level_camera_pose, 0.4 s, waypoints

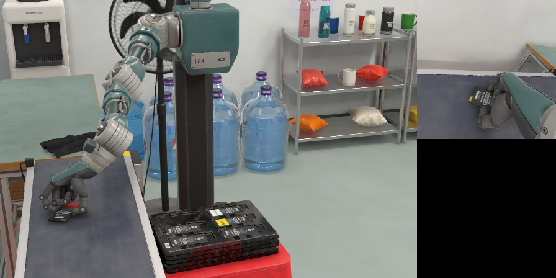R -354 685 1278, -8 91 -41, -98 0 20, 25, tips 17 19 107, 17 74 107, 6 43 68, -10 41 61, -22 41 55. Camera 1435, 0 36 93, 100 1 0
R412671570492591459402500520025t500500500i500500500m500500500r500500500l500500500

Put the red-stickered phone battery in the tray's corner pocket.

R412665570492591459402500520010t500509497i501490497m500501497r500501498l500500498
